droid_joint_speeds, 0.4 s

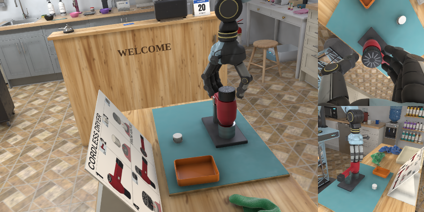R joints 7 28 -1 105 1 47 31, 694 -82 213, 0 0 -100, 77 -63 0, 70, tips 0 -47 176, 30 46 178, 0 46 178, -30 45 178. Torso joints 574. Camera 861 810 634, 8 -88 -46, -99 -3 -10

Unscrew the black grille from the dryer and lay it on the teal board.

[-0.29, 0.02, -0.37, -0.01, 0.24, 0.01, 1.35, 0.57, 0.000, 0.009, -0.001, 0.000, -0.003, 0.000, 0.000, -0.003, 0.000, 0.000, -0.007, 0.000, 0.000]
